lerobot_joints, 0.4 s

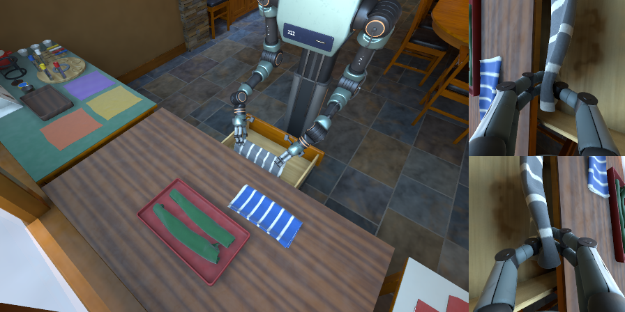R joints -16 -4 94 37 -50 -29, 437 -95 801, 51 50 -70, 81 0 59, 1, tips 0 -9 144, 12 9 146, -12 10 146. L joints -18 -4 98 27 -48 -22, 436 129 801, 55 -38 -75, -80 0 -59, 0, tips 0 8 144, 12 -9 146, -12 -9 146. Torso joints 825. Base. Camera 1107 376 1724, -49 -38 -78, -61 79 0
{"right_j1.pos": -15.5, "right_j2.pos": -4.4, "right_j3.pos": 93.6, "right_j4.pos": 37.0, "right_j5.pos": -50.0, "right_j6.pos": -29.5, "right_grip.pos": 1, "right_thumb_x.pos": 0.0, "right_thumb_y.pos": -8.9, "right_thumb_z.pos": 143.6, "right_index_x.pos": 11.5, "right_index_y.pos": 8.7, "right_index_z.pos": 145.8, "right_middle_x.pos": -11.5, "right_middle_y.pos": 9.7, "right_middle_z.pos": 145.8, "left_j1.pos": -17.8, "left_j2.pos": -3.8, "left_j3.pos": 97.7, "left_j4.pos": 27.3, "left_j5.pos": -48.1, "left_j6.pos": -22.5, "left_grip.pos": 0, "left_thumb_x.pos": 0.0, "left_thumb_y.pos": 7.8, "left_thumb_z.pos": 143.7, "left_index_x.pos": 11.5, "left_index_y.pos": -9.1, "left_index_z.pos": 145.8, "left_middle_x.pos": -11.5, "left_middle_y.pos": -9.1, "left_middle_z.pos": 145.6, "t1.pos": 824.9, "forward.pos": 0.0, "left.pos": 0.0, "turn_left.pos": 0.0}

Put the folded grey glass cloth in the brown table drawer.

{"right_j1.pos": -14.7, "right_j2.pos": -4.4, "right_j3.pos": 88.0, "right_j4.pos": 40.1, "right_j5.pos": -44.6, "right_j6.pos": -34.7, "right_grip.pos": 0, "right_thumb_x.pos": 0.0, "right_thumb_y.pos": 8.0, "right_thumb_z.pos": 134.6, "right_index_x.pos": 11.5, "right_index_y.pos": -5.2, "right_index_z.pos": 139.7, "right_middle_x.pos": -11.5, "right_middle_y.pos": -4.1, "right_middle_z.pos": 139.8, "left_j1.pos": -17.0, "left_j2.pos": -3.4, "left_j3.pos": 92.0, "left_j4.pos": 31.1, "left_j5.pos": -42.3, "left_j6.pos": -27.1, "left_grip.pos": 0, "left_thumb_x.pos": 0.0, "left_thumb_y.pos": -9.2, "left_thumb_z.pos": 134.7, "left_index_x.pos": 11.5, "left_index_y.pos": 5.9, "left_index_z.pos": 138.8, "left_middle_x.pos": -11.5, "left_middle_y.pos": 4.7, "left_middle_z.pos": 139.6, "t1.pos": 824.9, "forward.pos": 0.0, "left.pos": -0.2, "turn_left.pos": 0.0}
